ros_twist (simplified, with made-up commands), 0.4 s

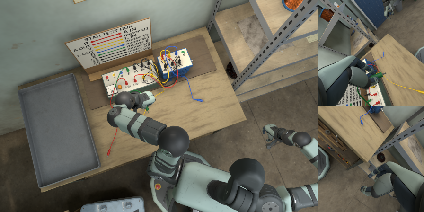R 383 -258 971, -28 -16 -94, 81 49 -33, 17, tips 13 18 104, 13 60 105, 5 36 63, -8 34 56. L 293 348 1227, -10 8 -99, -77 63 13, 3, tips 12 -27 105, 13 -47 106, 6 -38 53, -9 -36 47. Base. Camera 66 218 2268, 23 8 -97, 31 -95 0

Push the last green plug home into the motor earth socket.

right_twist: {linear: {x: 0.000, y: 0.000, z: 0.000}, angular: {x: 0.00, y: 0.00, z: 0.00}}
right_gripper: {position: 0.017}
right_thumb: {thumb_x: 0.000, thumb_y: 0.000, thumb_z: 0.000}
right_index: {index_x: 0.000, index_y: 0.000, index_z: 0.000}
right_middle: {middle_x: 0.000, middle_y: 0.000, middle_z: 0.000}
right_ring: {ring_x: 0.000, ring_y: 0.000, ring_z: 0.000}
left_twist: {linear: {x: 0.000, y: 0.001, z: 0.000}, angular: {x: 0.00, y: 0.00, z: 0.00}}
left_gripper: {position: 0.000}
left_thumb: {thumb_x: -0.004, thumb_y: 0.001, thumb_z: 0.000}
left_index: {index_x: 0.000, index_y: 0.000, index_z: 0.000}
left_middle: {middle_x: 0.000, middle_y: 0.000, middle_z: 0.000}
left_ring: {ring_x: 0.000, ring_y: 0.000, ring_z: 0.000}
cmd_vel: {linear: {x: 0.000, y: 0.000}, angular: {z: 0.000}}
